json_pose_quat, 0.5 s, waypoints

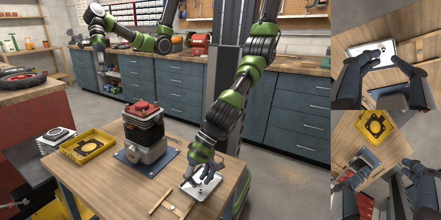R 535 -334 345, 0 0 -100, -59 -81 0, 70, tips 0 -45 145, 12 43 147, -12 43 146. L 604 190 63, 0 0 -100, 92 -40 0, 22, tips 0 20 146, 12 -19 146, -12 -19 147. Base. Camera 1027 395 549, -70 -56 -44, -61 79 -4
{"right": {"position": [0.535, -0.334, 0.345], "rotation": [0.000, -0.950, 0.312, -0.001], "gripper": 0.070, "thumb": [0.000, -0.045, 0.145], "index": [0.012, 0.043, 0.147], "middle": [-0.012, 0.043, 0.146]}, "left": {"position": [0.604, 0.190, 0.063], "rotation": [0.000, 0.838, 0.546, 0.002], "gripper": 0.022, "thumb": [0.000, 0.020, 0.146], "index": [0.012, -0.019, 0.146], "middle": [-0.012, -0.019, 0.147]}, "base": [0.000, 0.000, 0.000]}

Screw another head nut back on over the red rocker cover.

{"left": {"position": [0.601, 0.193, 0.023], "rotation": [-0.001, 0.830, 0.557, 0.001], "thumb": [0.000, 0.020, 0.145], "index": [0.012, -0.020, 0.146], "middle": [-0.012, -0.019, 0.146]}}
